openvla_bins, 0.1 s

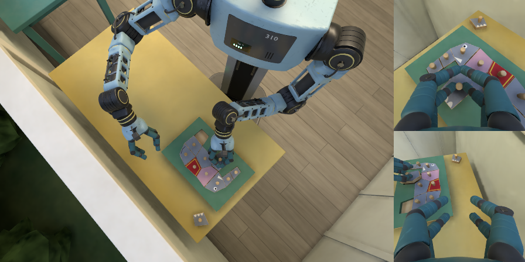R -171 67 837, 39 74 55, -84 52 -11, 38, tips 19 -27 131, 19 27 131, -19 27 131, -19 -27 131. L 91 121 899, -1 81 59, -100 -2 1, 0, tips 19 7 129, 19 -4 128, -19 -12 130, -19 12 130. Base. Camera 976, -1 -22 -97

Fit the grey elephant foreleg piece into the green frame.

128 128 128 128 128 128 86 128 128 128 128 128 128 128 128 128 128 128 128 129 129 130 128 128 128 0 128 128 128 128 128 128 128 128 128 128 128 128 128 128 128
